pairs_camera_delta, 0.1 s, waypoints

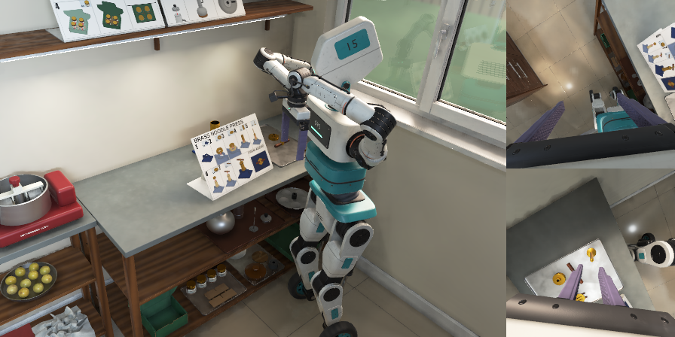R 280 -282 2407, -6 85 52, 8 52 -85, 38. L 138 -76 1602, -5 85 53, -33 -51 79, 128. Base. Camera 1222, 5 -85 -52

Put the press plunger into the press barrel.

R: position x=+8 y=+12 z=+6 rotation rx=+0.0 ry=+2.5 rz=+1.2 | L: position x=+0 y=+0 z=+0 rotation rx=-0.1 ry=+0.0 rz=+0.0 | base forward=+0 left=+0 turn_left=+0.0
